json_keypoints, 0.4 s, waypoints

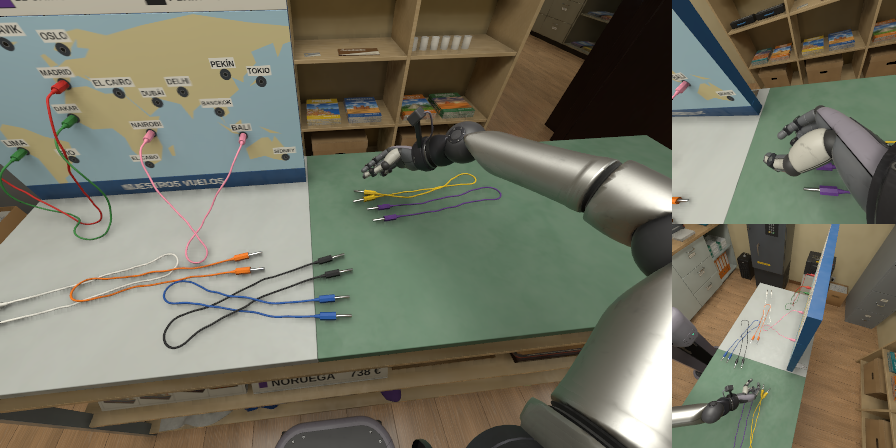R 590 -124 128, -8 87 -49, 93 -11 -36, 15, tips 13 20 104, 13 59 105, 5 36 62, -9 34 56. Base. Head -6 49. Camera 129 -10 490, 66 -6 -75, -10 -99 0
{"arm": {"points": [600.5, -228.2, 187.1, 574.2, -122.4, 134.1, 606.5, -126.3, 121.8], "thumb": [12.9, 20.2, 104.2], "index": [13.0, 58.6, 105.3], "middle": [5.4, 36.5, 62.3], "ring": [-8.9, 33.5, 55.6]}, "base": [0.0, 0.0, 0.000], "head": [-0.100, 0.850]}

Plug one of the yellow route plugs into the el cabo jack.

{"arm": {"points": [639.0, -268.7, 155.4, 610.4, -188.0, 69.5, 645.0, -183.6, 69.2], "thumb": [13.3, 20.4, 104.1], "index": [12.9, 58.7, 105.3], "middle": [5.4, 36.5, 62.4], "ring": [-8.9, 33.5, 55.5]}}
